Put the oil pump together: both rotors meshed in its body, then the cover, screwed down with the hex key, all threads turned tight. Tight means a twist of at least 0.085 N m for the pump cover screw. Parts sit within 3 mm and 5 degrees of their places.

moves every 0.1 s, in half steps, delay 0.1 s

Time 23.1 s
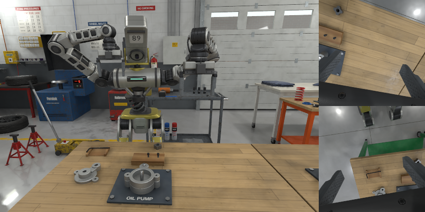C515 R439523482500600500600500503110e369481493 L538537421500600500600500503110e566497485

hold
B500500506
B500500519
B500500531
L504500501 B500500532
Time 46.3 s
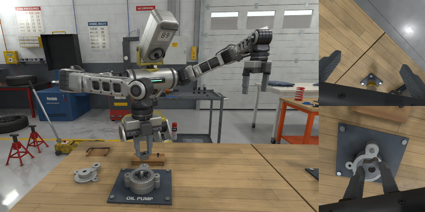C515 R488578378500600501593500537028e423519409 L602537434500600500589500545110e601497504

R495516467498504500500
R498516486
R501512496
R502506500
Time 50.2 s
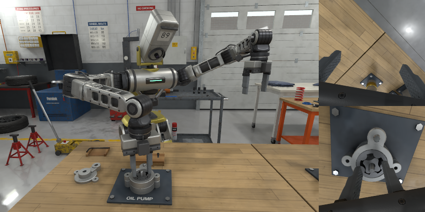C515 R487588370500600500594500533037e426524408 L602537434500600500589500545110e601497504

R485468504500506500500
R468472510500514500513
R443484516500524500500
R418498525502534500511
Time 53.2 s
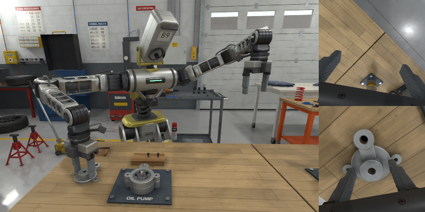C515 R435599384500600500589500455061e383529432 L602537434500600500589500545110e601497504

R500500500500500500460
R500500500500500500490
R500500500500500500490
R500500500500500500490
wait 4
R500496500
R500492500
R500484500
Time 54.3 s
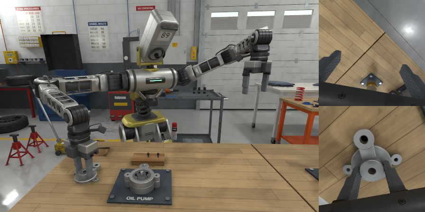C515 R434599384500600500589500455041e383529432 L602537434500600500589500545110e601497504

R502478500
R506470499500498498500
R513462496500496498500
R529454492500492500500e516482484
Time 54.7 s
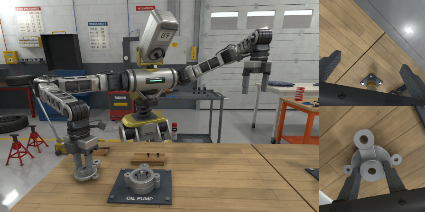C515 R435596384500600500590500455041e383529433 L602537434500600500589500545110e601497504

R548452487500488502500
R568456479500484500500
R584464475500480500500
R597474471500478500500
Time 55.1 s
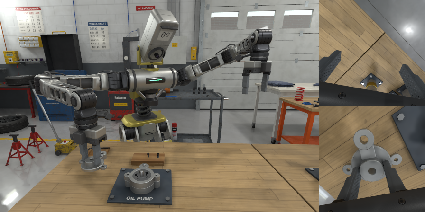C515 R443586382500600500593500462041e389525426 L602537434500600500589500545110e601497504

R603484470500478500500e585478443
R603486468498478500500
R601484470498478500500
R592488475500480498500
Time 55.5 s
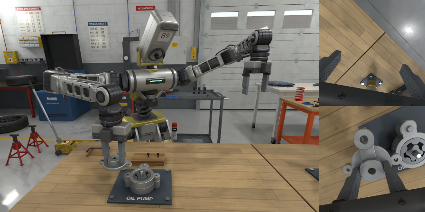C515 R467581375499600500598500480041e407521414 L602537434500600500589500545110e600498504

R578492477500484498500
R555498483500488500500
R536504491498492500500
R517508494
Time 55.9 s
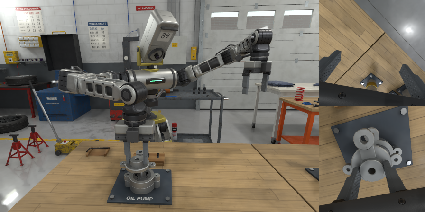C515 R485579370500600500600500493041e423520409 L602537434500600500589500545110e600497504

R505508497
R500504500
hold
hold
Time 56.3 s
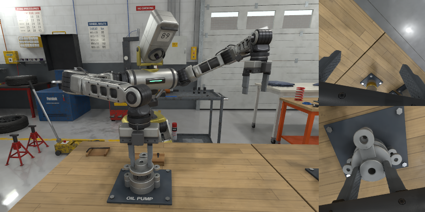C515 R487581370500600500600500494041e426521408 L602537434500600500589500545110e600497504

hold
R500502500
R500504500502500500500
R500508500
R500508500
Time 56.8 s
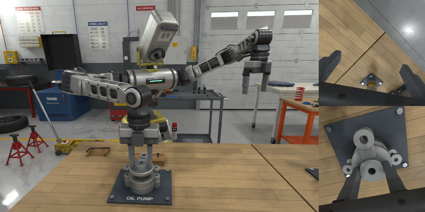C515 R487582370500600500600500494041e426521408 L602537434500600500589500545110e600497504

R498510500
R498510502
R500510502
R500510500
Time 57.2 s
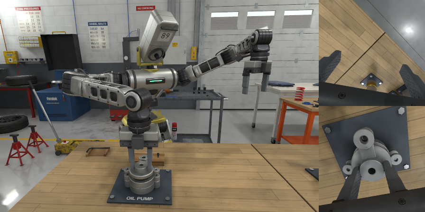C515 R487584370500600500600500494041e426522408 L602537434500600500589500545110e600497504

R500508500
R500508500
R500508500
R500506500
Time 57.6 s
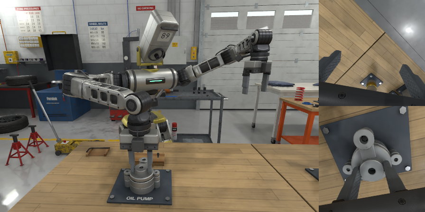C515 R487586370500600500600500494041e426523408 L602537434500600500589500545110e600497504

R500504500
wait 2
R500502500
R500502500500500500513
hold
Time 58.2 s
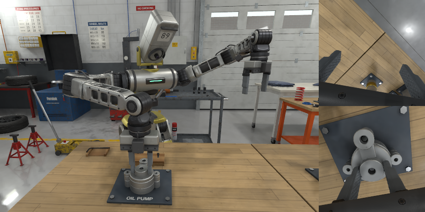C515 R487587370500600500600500494041e426523408 L602537434500600500589500545110e600497504

hold
hold
R500498500
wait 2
R500500500
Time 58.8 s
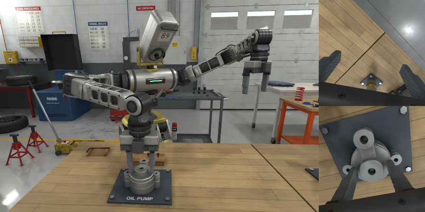C515 R487587370500600500600500494054e426523408 L602537434500600500589500545110e600497504

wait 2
R500496500
R500490500
R500480500
R500474502500498500497
R502474514500492500500
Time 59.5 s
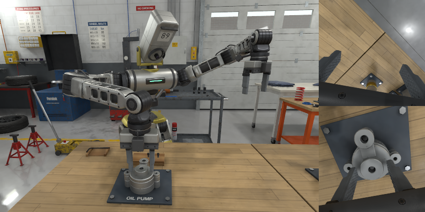C515 R487585370500600500600500494054e426522408 L602537434500600500589500545110e600497504

R504480531500482500493
R504494555500468500500
R507508580500454500493e471494508
R510518600500442500500e471498508
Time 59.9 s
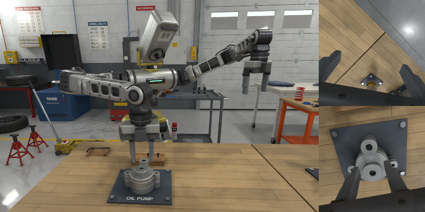C515 R487581377500600500600500508044e423521409 L602537434500600500589500545110e600497504

R509522608500438500497e481502505
R508524600502442500500
R508522586502450500500
R508520562502464500500
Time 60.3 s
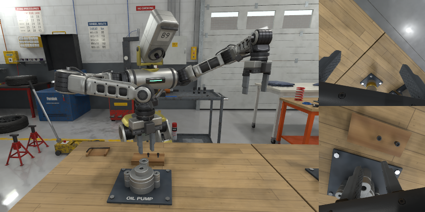C515 R489585399500600499586500551034e418521410 L602537434500600500589500545110e601497504

R505514537500478500500
R502508516500488500500
R499502504
hold
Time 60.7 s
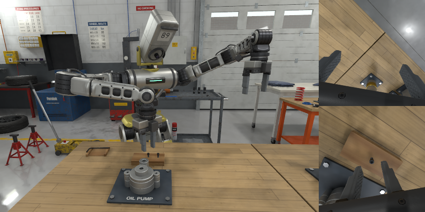C515 R490588408500600499574500567034e418522410 L602537434500600500589500545110e601497504

hold
R500506500500502500494
R500516502500502500489
R498524502
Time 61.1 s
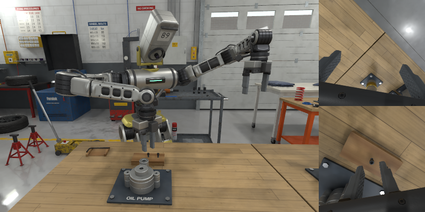C515 R490589408500600500575500566023e418522410 L602537434500600500589500545110e601497504

R498526502
R500522500
R500514500
R500506500
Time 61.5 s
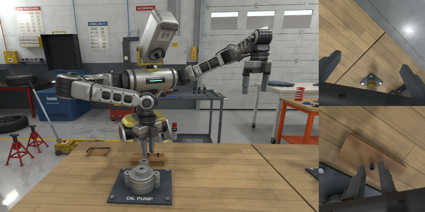C515 R489594409500600500575500566023e418525409 L602537434500600500589500545110e601497504

hold
hold
R500500500500500498476
hold
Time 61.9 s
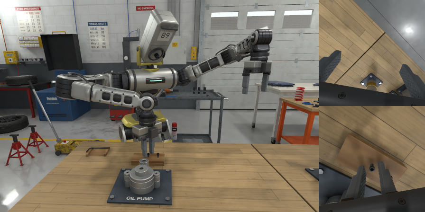C515 R489595409500600500575500566021e419525409 L602537434500600500589500545110e601497504

hold
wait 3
R500496500
R500490500
R500482500
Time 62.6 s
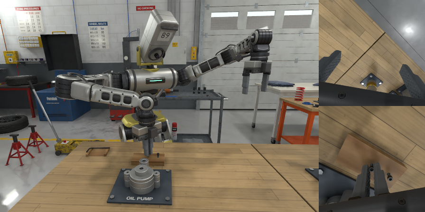C515 R489594409501600500575500566008e418525410 L602537434500600500589500545110e601497504

R500476498
R497468492502498502500
R493462481
R485462462500498500500e483478508
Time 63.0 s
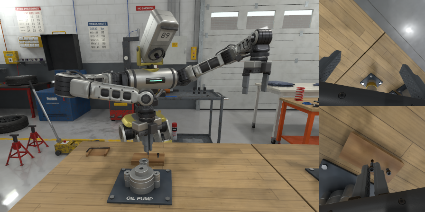C515 R489589408500600500575500567008e418523410 L602537434500600500589500545110e601497504

R476466442500496500500
R467472419500494500500
R463480404500492500500
R461488400500492500500
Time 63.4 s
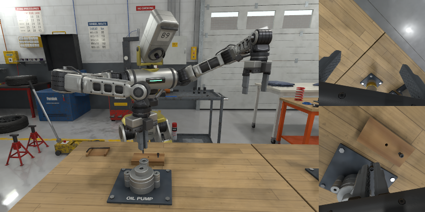C515 R484582395500600501573499569008e414520411 L602537434500600500589500545110e601497504

R463496406498494500500
R470500425498496502500
R477504446498496502500
R488508470
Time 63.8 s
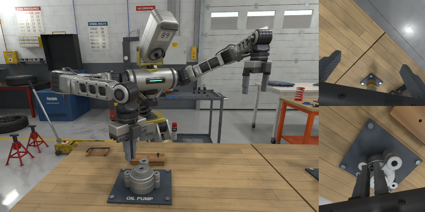C515 R477580375500600501569499572008e414521411 L602537434500600500589500545110e601497504

R496510487
R501506496
hold
hold
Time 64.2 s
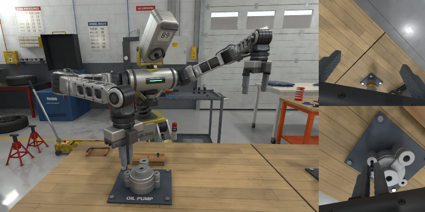C515 R475582371500600500568500573008e415522411 L602537434500600500589500545110e601497504

hold
R500502500
R500504500
R498508500
R498510502
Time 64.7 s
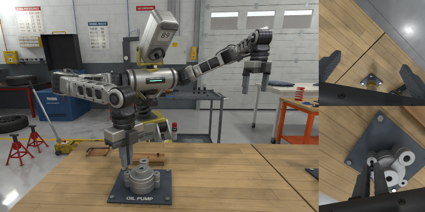C515 R475582371500600500568500573008e415522411 L602537434500600500589500545110e601497504

R500510502
R500510500
R500510500
R500510500
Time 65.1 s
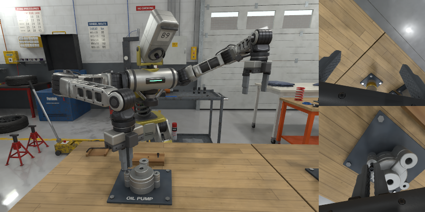C515 R475584371500600500568500573008e415523411 L602537434500600500589500545110e601497504

R500510500
R500510500
R500510500
R500510500
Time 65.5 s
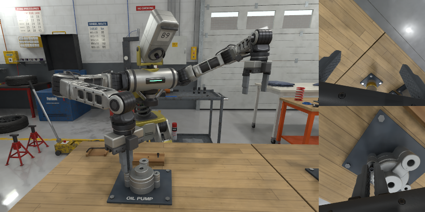C515 R475587371500600500568500573009e415524411 L602537434500600500589500545110e601497504

R500498502
R500496500
hold
hold
hold
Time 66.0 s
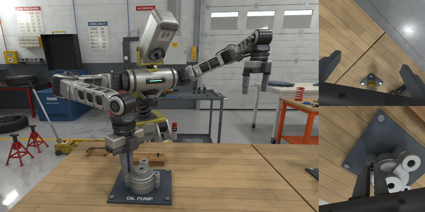C515 R475587371500600500568500573008e415524411 L602537434500600500589500545110e601497504

hold
R500500500500506500500
R500504500500514500500
R498504500500530500500
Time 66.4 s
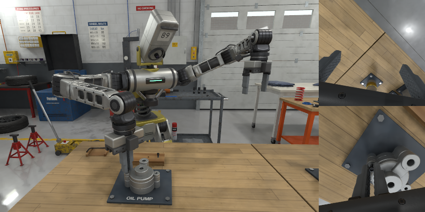C515 R475587371500600500570500572008e415524411 L602537434500600500589500545110e601497504

R500502500500548500500
R500500500500574500500
R500500500500596500500
R500500500500606500500
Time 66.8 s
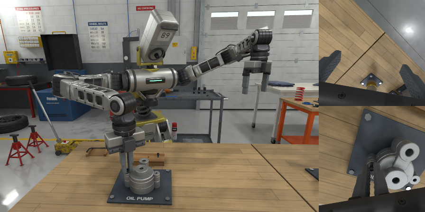C515 R475587371500600500591500541008e415524411 L602537434500600500589500545110e601497504

R500500500500608500500e502490500
R500500500500608500500
R498500500500608500500
R498500500500608500500
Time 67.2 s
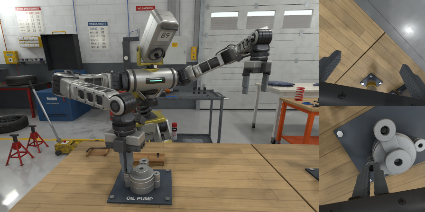C515 R475587371500600500593500462008e415523411 L602537434500600500589500545110e601497504

R500500500500608500500
R500500500500608500500
R500500500500608500500e502492500
R500500500500608500500
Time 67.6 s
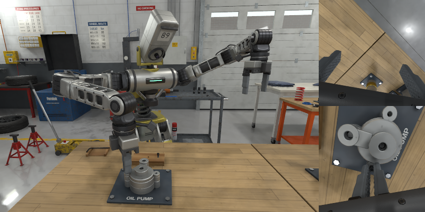C515 R475587371500600500545500411008e415523411 L602537434500600500589500545110e601497504

R500500500500608500500
R500500500500608500500
R500500500500608500500
R500500500500608500500e502490500
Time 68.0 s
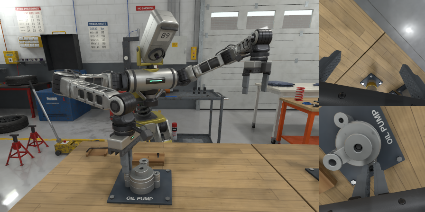C515 R475587371500600500456500410008e415522411 L602537434500600500589500545110e600497504

R500502500500608500500
R500502500500608500500
R500502500500608500500
R500502500500608500500
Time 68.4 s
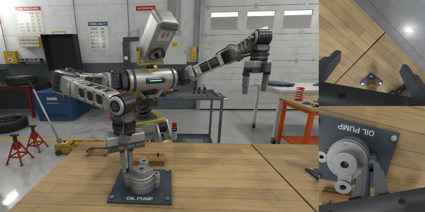C515 R475587371500600500408500462008e416521411 L602537434500600500589500545110e601497504

R500502500500608500500
R500502500500608500500e502494500
R500502500500608500500
R500502500500608500500
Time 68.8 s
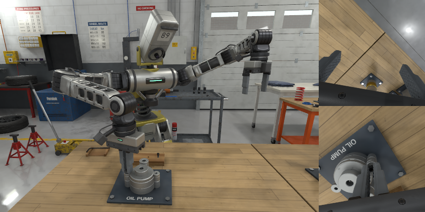C515 R475587371500600500414500551008e416520411 L602537434500600500589500545110e601497504

R500502500500608500500
R500502500500608500500e502492500
R498502500500604500500
R498502500500584500500
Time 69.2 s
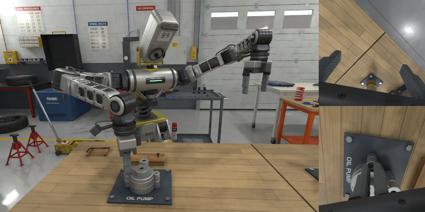C515 R475587371500600500479500598008e416519411 L602537434500600500589500545110e601497504

R498502500500562500500
R500502500500534500500
hold
hold
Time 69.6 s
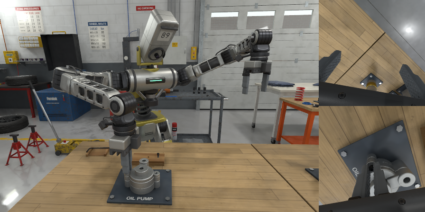C515 R475587371500600500526500597008e416519411 L602537434500600500589500545110e601497504

R498500500
R498498500500500500510
hold
hold
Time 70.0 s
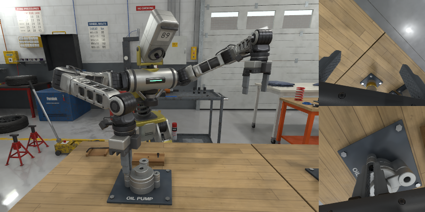C515 R475587371500600500527500596018e416519411 L602537434500600500589500545110e601497504

hold
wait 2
R502496500
R502490500
R500480500
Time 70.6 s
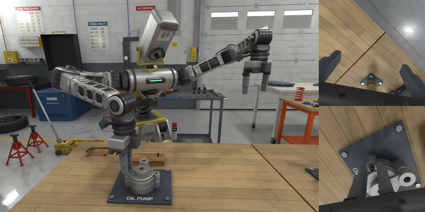C515 R475587371500600500527500596018e416519411 L602537434500600500589500545110e601497504

R500474500500498500500
R502474502500490500500
R503476506500480500500
R507482511500462500500
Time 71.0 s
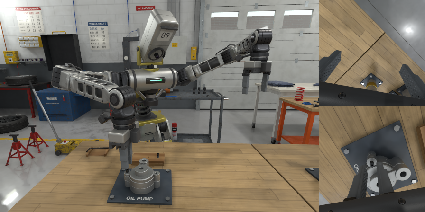C515 R475582371500600500524500597018e416517411 L602537434500600500589500545110e601497504

R512490516500442500503
R515500520500426500500e502496500
R515506524500416500500e504498499
R517504525500412500500e500502500
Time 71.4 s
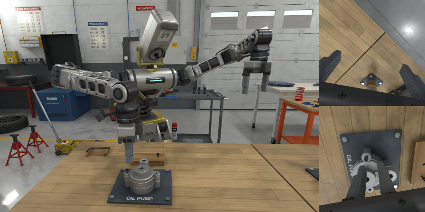C515 R478579375500600500483500598021e416516411 L602537434500600500589500545110e601497504

R517504525500410500503e502504498
R516504527500410500500e506502497
R516502527500410500500
R516500527500410500500
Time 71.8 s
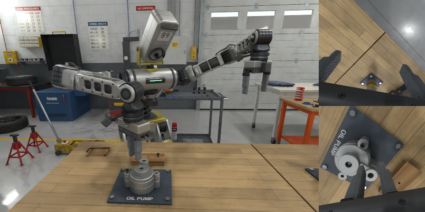C515 R481580381500600500424500566024e416516411 L602537434500600500589500545110e601497504

R517500525500412500503
R517500525500412500500
R516500527500410500500
R516500527500410500500
